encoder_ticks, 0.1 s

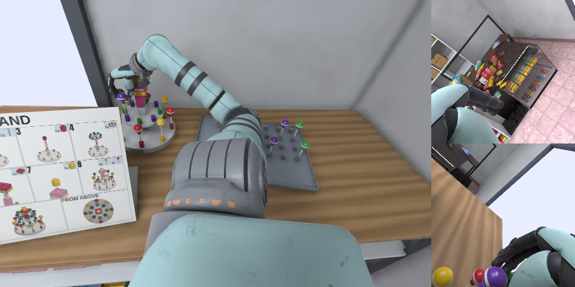R joints -16 61 49 99 96 -82 12, 351 -631 190, 19 -5 -98, 97 -13 20, 21, tips 12 23 104, 20 56 105, 5 57 105. L joints 106 93 -55 112 135 -113 84, 415 292 456, 1 0 -100, -100 0 -1, 81, tips 13 10 103, 18 -89 104, 3 -90 105. Torso joints 281. Base. Head -85 44. Camera 44 -83 563, 1 -72 -69, -99 -9 9
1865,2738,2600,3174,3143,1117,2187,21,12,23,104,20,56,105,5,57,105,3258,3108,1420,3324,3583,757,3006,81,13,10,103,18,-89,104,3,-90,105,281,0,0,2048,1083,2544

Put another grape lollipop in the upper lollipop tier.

1872,2713,2606,3181,3133,1116,2176,6,13,33,101,19,51,103,5,52,103,3258,3108,1419,3323,3582,757,3006,81,13,10,103,18,-89,104,3,-90,105,280,0,0,2048,1083,2544
